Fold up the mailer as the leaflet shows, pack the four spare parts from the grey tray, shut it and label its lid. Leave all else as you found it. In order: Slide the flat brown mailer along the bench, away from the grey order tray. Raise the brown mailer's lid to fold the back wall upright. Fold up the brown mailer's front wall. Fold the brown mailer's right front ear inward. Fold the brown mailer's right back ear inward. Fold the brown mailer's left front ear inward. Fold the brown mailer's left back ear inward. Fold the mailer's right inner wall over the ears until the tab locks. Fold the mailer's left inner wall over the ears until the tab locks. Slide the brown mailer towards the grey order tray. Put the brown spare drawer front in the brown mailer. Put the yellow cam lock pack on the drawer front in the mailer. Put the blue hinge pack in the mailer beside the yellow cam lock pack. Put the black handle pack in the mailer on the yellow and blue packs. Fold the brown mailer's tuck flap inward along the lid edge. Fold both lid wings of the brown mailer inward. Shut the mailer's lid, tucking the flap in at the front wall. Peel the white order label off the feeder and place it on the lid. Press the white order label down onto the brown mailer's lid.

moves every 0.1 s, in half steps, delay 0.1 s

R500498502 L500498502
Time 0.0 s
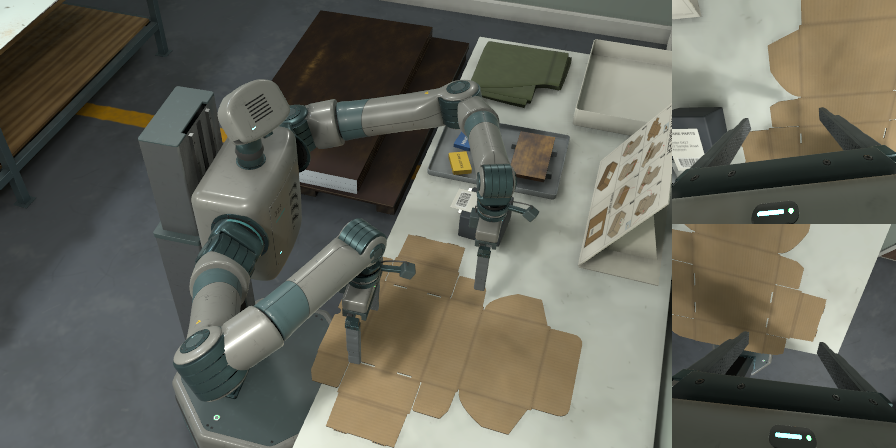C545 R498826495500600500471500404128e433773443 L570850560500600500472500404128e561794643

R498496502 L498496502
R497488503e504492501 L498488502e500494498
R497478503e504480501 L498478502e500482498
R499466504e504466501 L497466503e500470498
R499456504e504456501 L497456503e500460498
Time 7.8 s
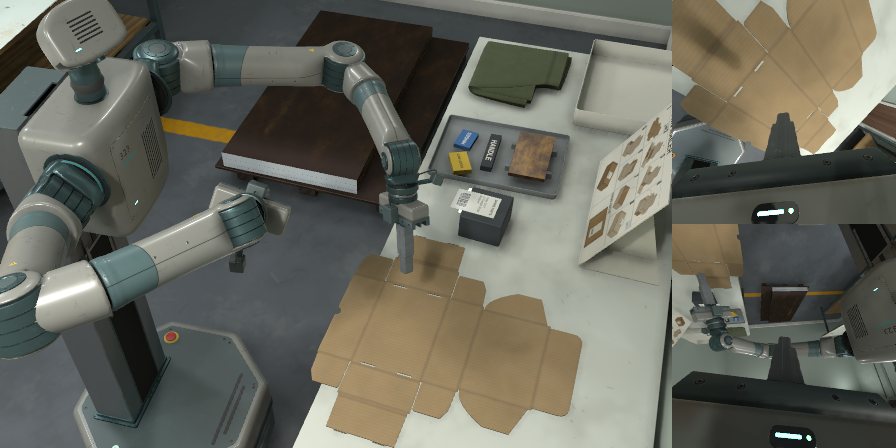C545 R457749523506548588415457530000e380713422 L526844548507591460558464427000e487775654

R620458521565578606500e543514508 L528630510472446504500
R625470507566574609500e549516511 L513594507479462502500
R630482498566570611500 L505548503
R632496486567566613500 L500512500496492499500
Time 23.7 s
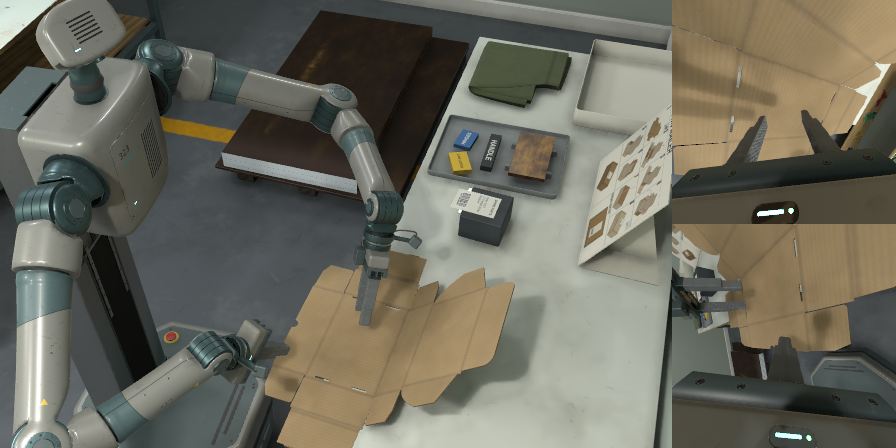C545 R451863518548571552460570441000e354816429 L499865534483590460499459409064e484793639

R484618556462470461500e477582565 L518510467517550451500
R505642524477482476500e484562552
R511620505e494540536
R508572500e500520518
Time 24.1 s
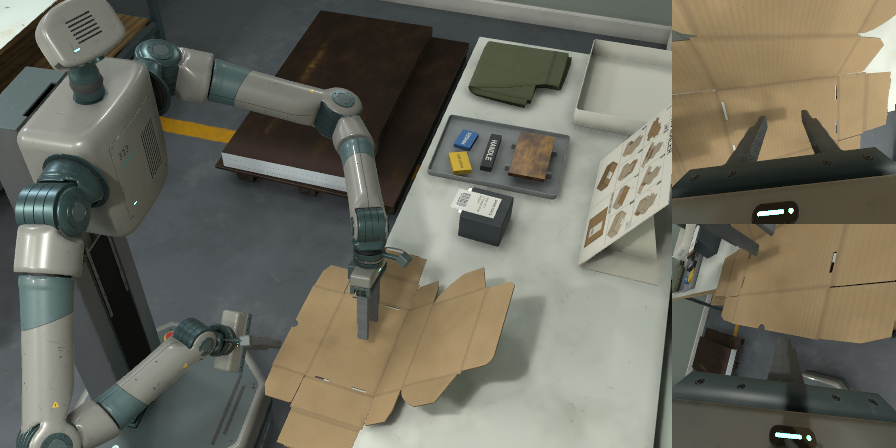C545 R448882527555570546484562423000e351828438 L501867528498596471466472410064e486789631

hold
hold
R498500502
hold
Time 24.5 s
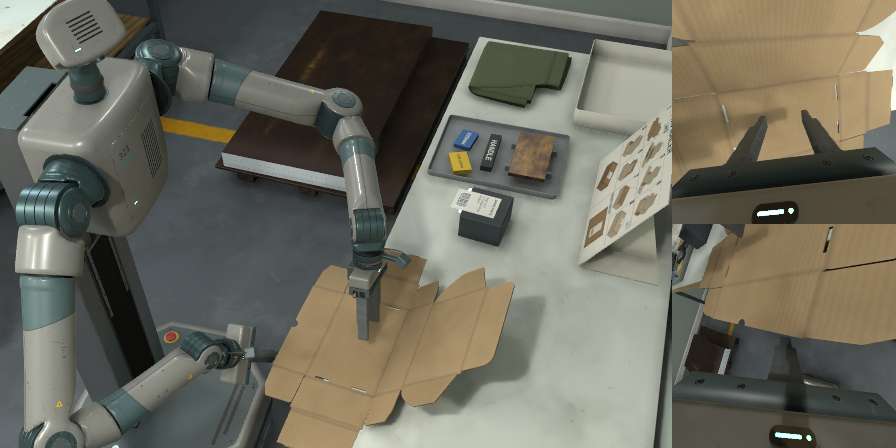C545 R449889527555570545485562423000e351829439 L501867528499596471465472410064e486789631

hold
hold
L499498504
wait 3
L499500504500502500460
L499500504500502500460
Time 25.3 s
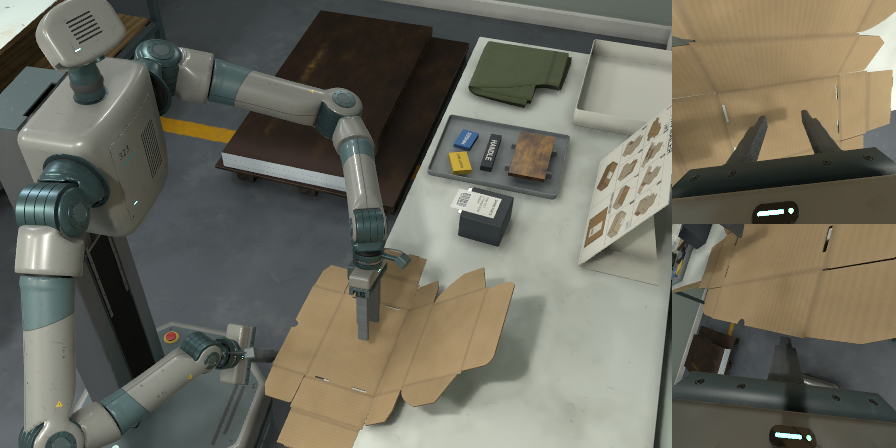C545 R449889527555570545484562423000e351829439 L501867528499596471465472410064e486789631

L498500502500500500460
L498498502500500500476
hold
hold
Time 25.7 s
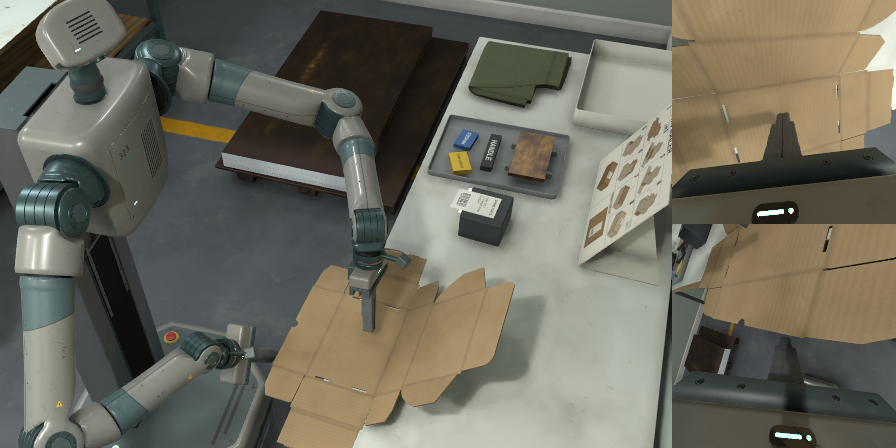C545 R449889527555570545484562423000e351829439 L501867528498596471465472411000e486789631

L498504500
L494526490
R504496499 L491546484
R520488494 L491554486
R529470490498502502500 L496546491
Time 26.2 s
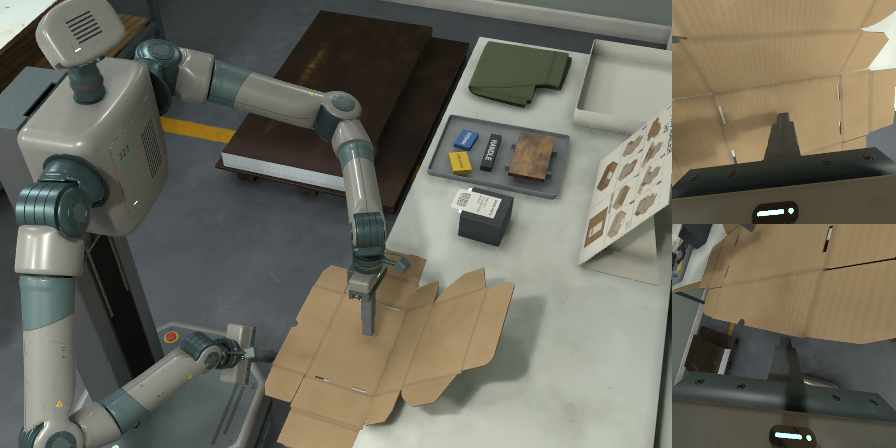C545 R450888527555570545484562423000e352828439 L501872527498596471465472411000e484793628

R519434488497502503500 L498528498
R507404487495500505500
R508388481495500505500
R523388472495500505500
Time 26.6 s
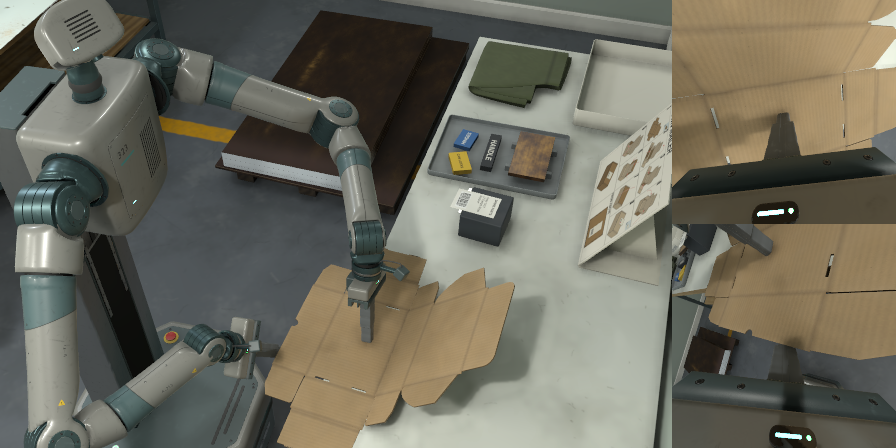C545 R452877525554572543483560422000e357824435 L501874526498596471465472411000e484793627

R538396465494500507500
R554410461494500507500e570446468
R563430455494500507500
R570450452494500507500
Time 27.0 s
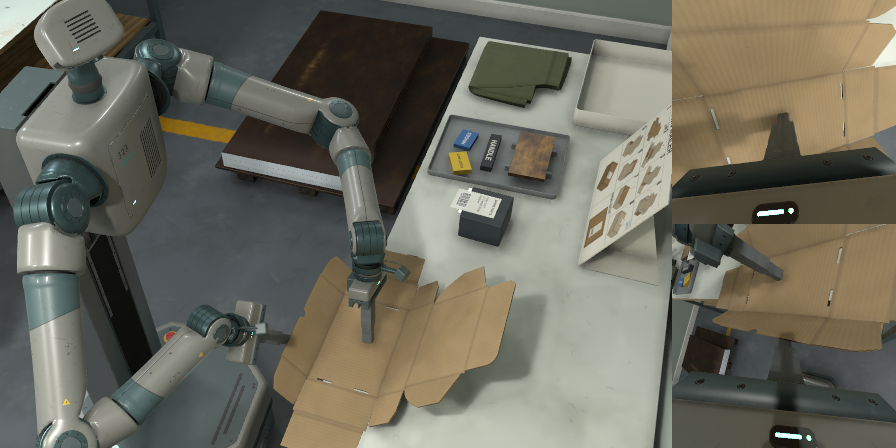C545 R458862519550576541481556420000e367816430 L501874525498595470465472411000e484793627

R572472450495500505500
R572488450495502505500
R570506454495502505500
R567522457495502505500
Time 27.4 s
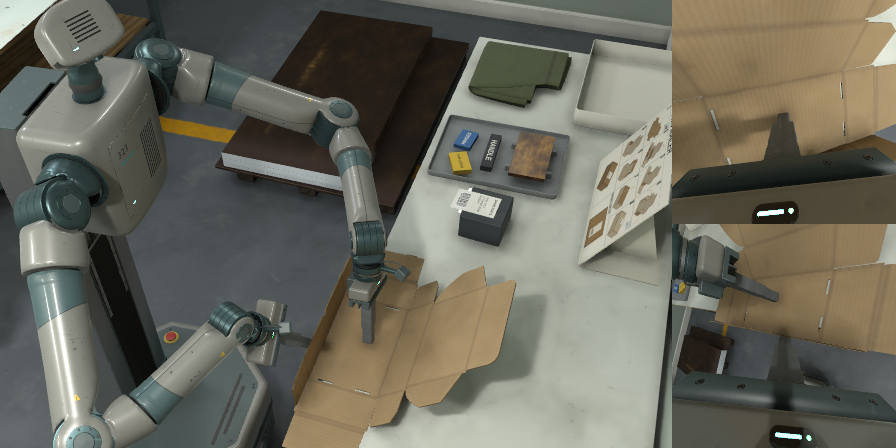C545 R469857511547579539479553418000e375812429 L501874525499595470465471411000e484793627

R560536460495500505500
R549540464495502505500
R530530474495502503500
hold
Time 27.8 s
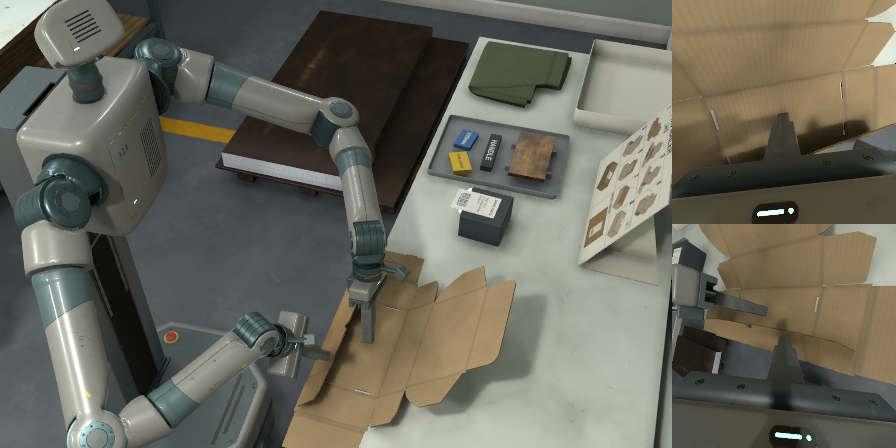C545 R478862506544581538477551417000e380812431 L501874525498595470465471411000e484793627

R509510488
R497500493
R473478512499502496500
R444460533502502492500
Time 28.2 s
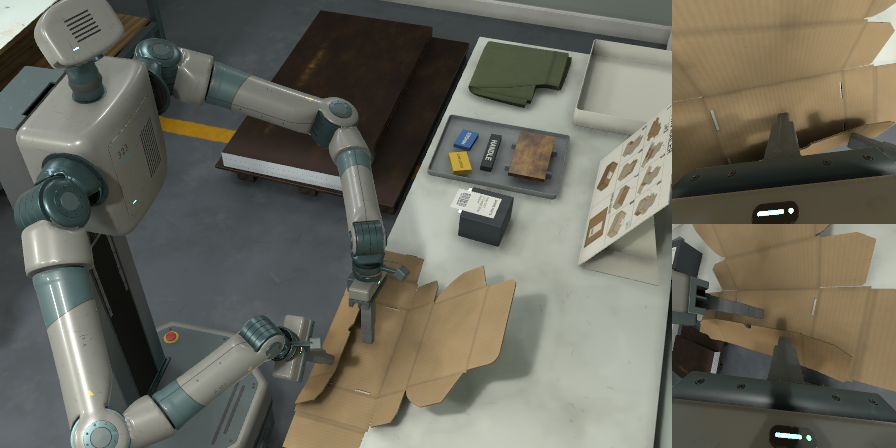C545 R479863506544581538477551417000e380812430 L501874525499595470465471411000e484793627

R417462551506502491500
R404480556502502490500
R398510535489504494500
R401532503477508495500
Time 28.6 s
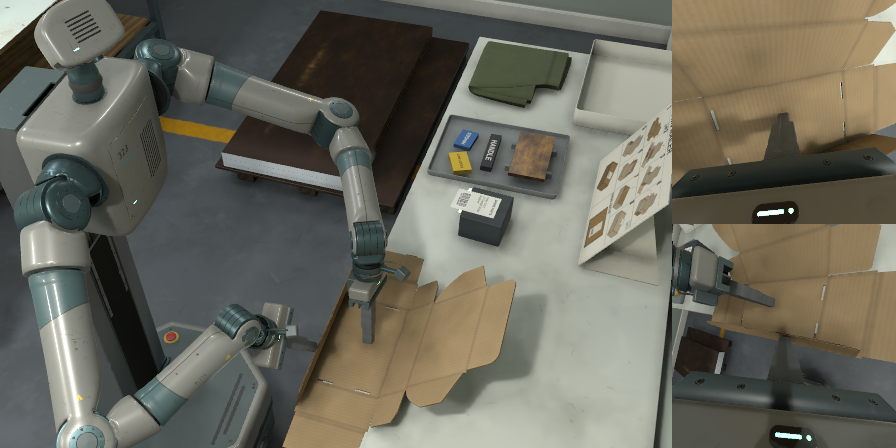C545 R466858513549578538479553418000e370814429 L501874525499595470465471411000e484793627

R414542463466510497500
R429542433462512498500
R446540410460512497500e454484484
R461534409464510498500e463480482
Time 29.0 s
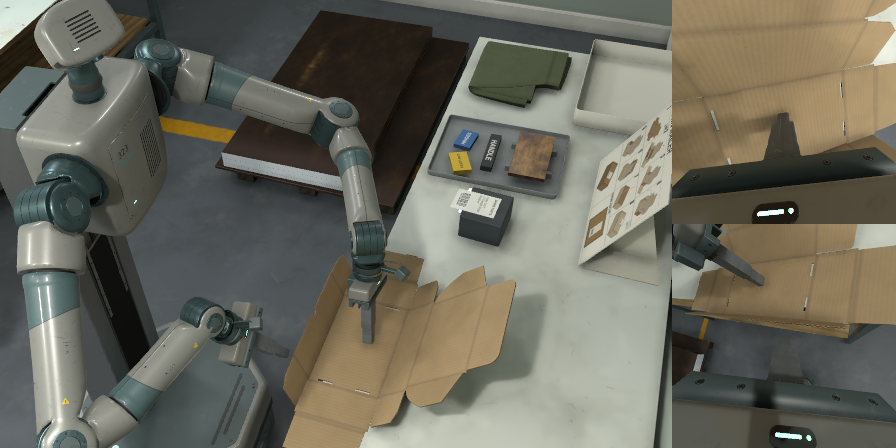C545 R452864507553583520475537411000e361815429 L501874525499595470465471411000e484793627

R477522436476506499500
hold
R498502489496502501500
hold
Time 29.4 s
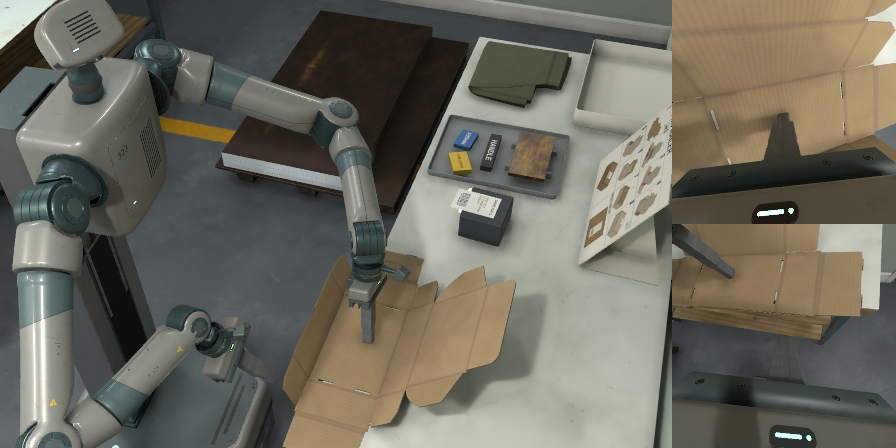C545 R447868496554584507472526407000e358813427 L501874525499595470465471411000e484793627

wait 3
R500500502
R502500502
hold
R502500502
R500500502
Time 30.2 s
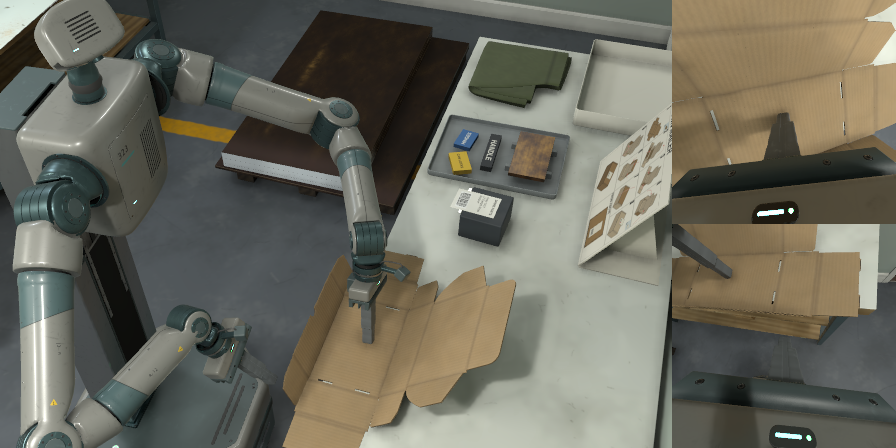C545 R448868496553584506471525408000e358813427 L501874525499595470465471411000e484793627

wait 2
R533490472502494509500
R565478447503490515500
R588468444506490518500
R590466465506494518500
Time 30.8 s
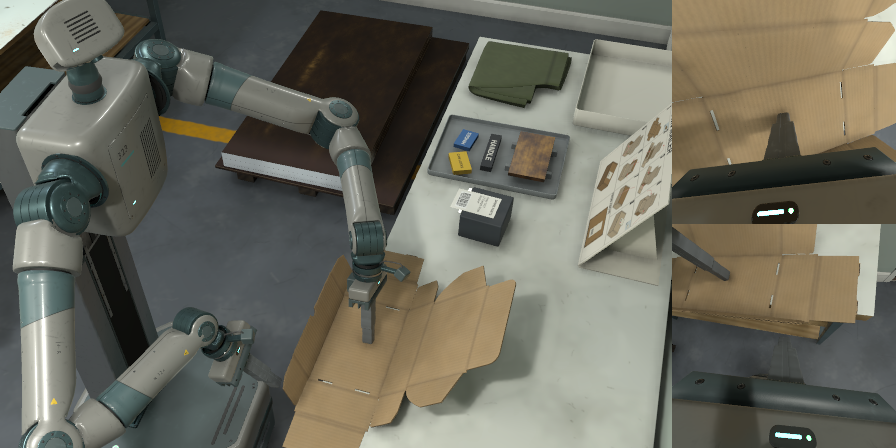C545 R454867491549587509473524407000e363808424 L501874525499595470465471411000e484793627

R590470493508496520500
R588474517507496522500
R582480545507496524500
R570486565507496524500
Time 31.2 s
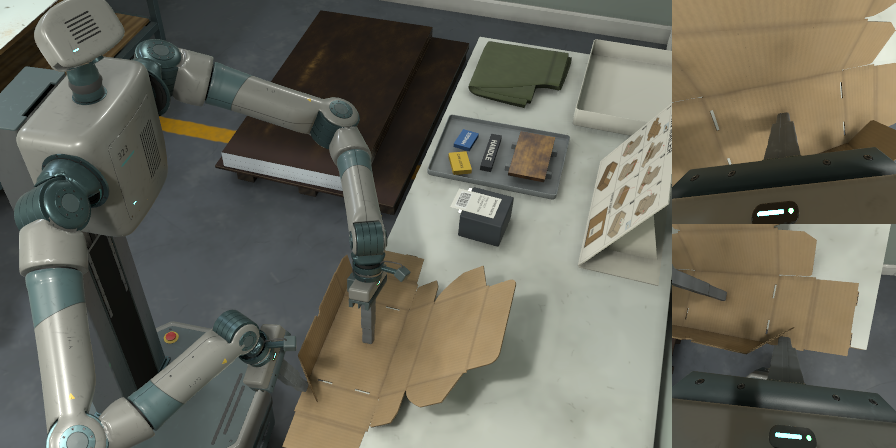C545 R469862489537592514473526407000e381808428 L501874525499595470465471411000e484793627

R553496577507496524500
R534504579507498524500
R515512579507498522500
R497518577506498520500
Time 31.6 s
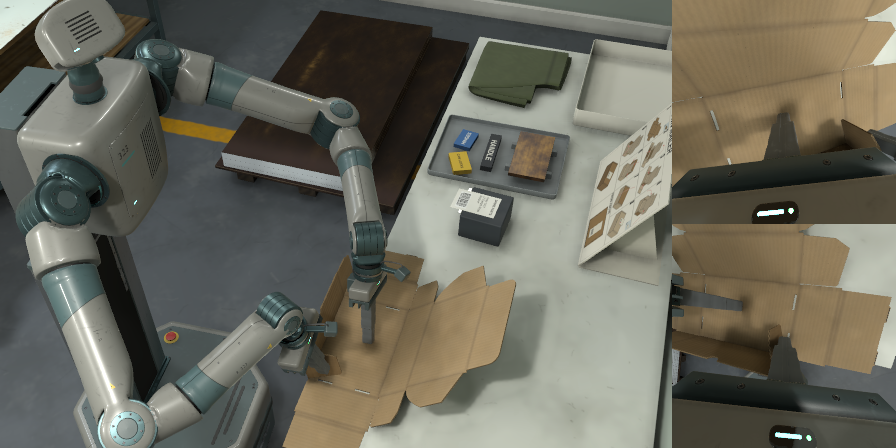C545 R477862501523595519471526408000e398811437 L501874525498595470465471411000e484793627

R478522573505498513500
R466522562e515520526
R470516543
R486502517
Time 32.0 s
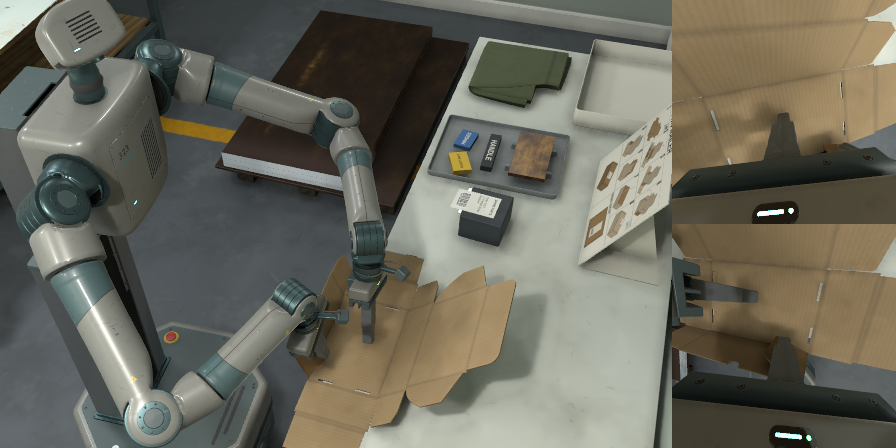C545 R474865513516596522470526408000e401815442 L501874525498595470465471411000e484793627

R513464480500500500500
R532426446
R530398421
R518394408502500500500
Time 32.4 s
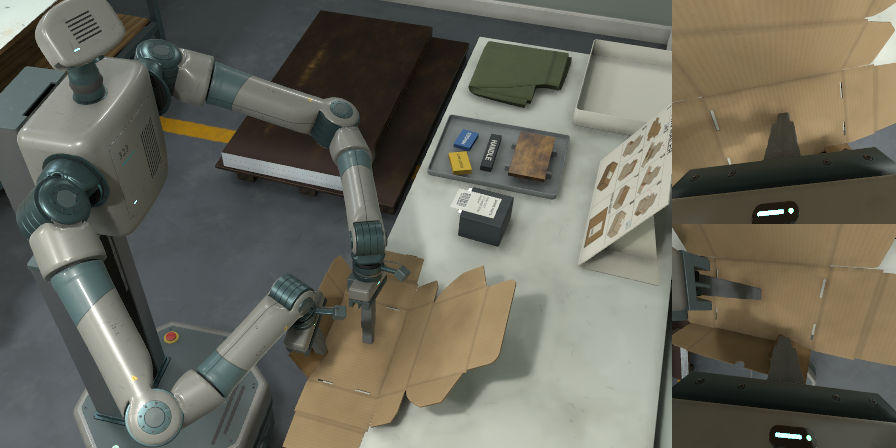C545 R476859509516596522470526408000e403809439 L501874525498595470465471411000e484793627

R521414398509500498500
R535444389518498494500
R554478385525498491500
R568506388529500490500
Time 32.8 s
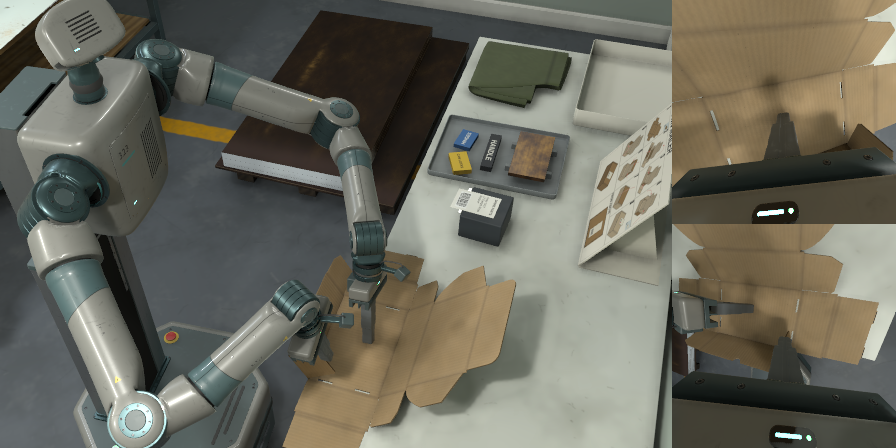C545 R481846491518594528471532410000e396801430 L501874525499595470465471411000e484793627

R578526396529500488500
R585540404529500488500
R586546406529500488500
R588550409527500488500
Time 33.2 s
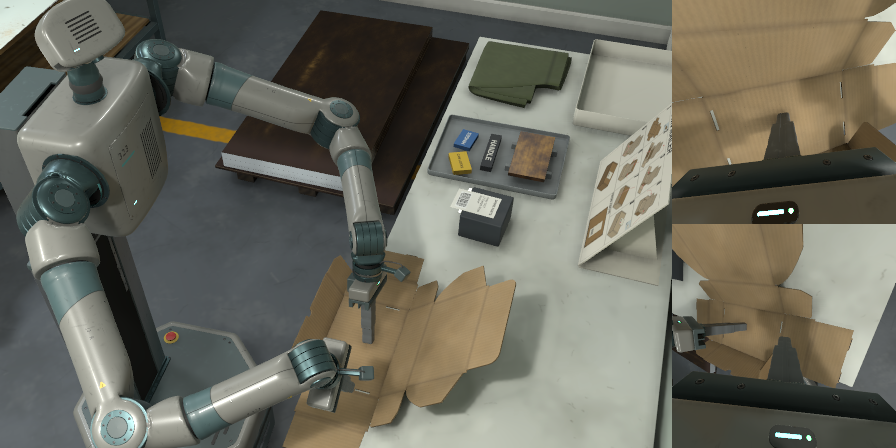C545 R493850473523587544474549417000e395803431 L501874525499595470465471411000e484793627

R582554418525500489500
R577556431523500489500
R569560456523500491500
R565568486521500490500
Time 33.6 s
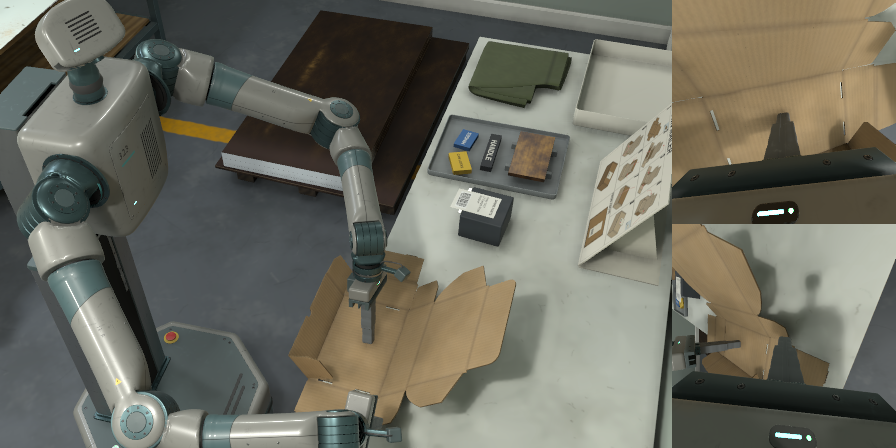C545 R507859459528577558478563426000e406805438 L501874525499595470465471411000e484793627

R558574517520500492500
R549562558523500491500
R537542592523500491500
R501514580518500494500
